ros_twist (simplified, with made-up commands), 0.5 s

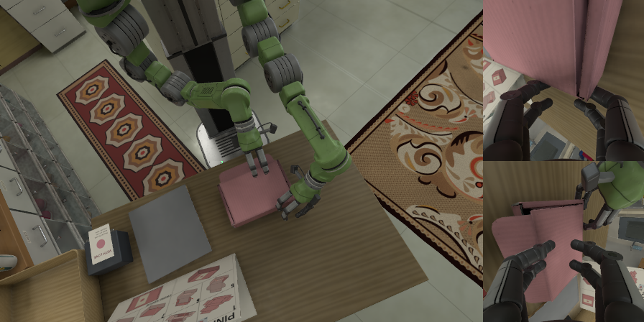R 566 19 1006, 64 -6 -76, 76 -6 64, 23, tips 18 -20 145, 18 19 145, -18 17 144, -18 -38 146. L 715 59 934, 22 -56 -80, 6 83 -56, 36, tips 19 26 147, 18 -26 146, -18 -25 147, -18 26 147. Base. Camera 837 -42 1771, -39 2 -92, 37 92 -13

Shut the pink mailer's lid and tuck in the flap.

right_twist: {linear: {x: -0.032, y: 0.002, z: -0.042}, angular: {x: 0.02, y: 0.22, z: 0.01}}
right_gripper: {position: 0.030}
right_thumb: {thumb_x: 0.000, thumb_y: -0.010, thumb_z: 0.003}
right_index: {index_x: 0.000, index_y: 0.015, index_z: 0.004}
right_middle: {middle_x: 0.000, middle_y: 0.018, middle_z: 0.005}
right_ring: {ring_x: 0.000, ring_y: 0.005, ring_z: 0.004}
left_twist: {linear: {x: 0.000, y: 0.000, z: 0.000}, angular: {x: 0.00, y: 0.00, z: 0.00}}
left_gripper: {position: 0.036}
left_thumb: {thumb_x: 0.000, thumb_y: -0.001, thumb_z: -0.002}
left_index: {index_x: 0.000, index_y: 0.000, index_z: 0.000}
left_middle: {middle_x: 0.000, middle_y: 0.000, middle_z: 0.000}
left_ring: {ring_x: 0.000, ring_y: 0.000, ring_z: 0.000}
cmd_vel: {linear: {x: 0.000, y: 0.000}, angular: {z: 0.000}}
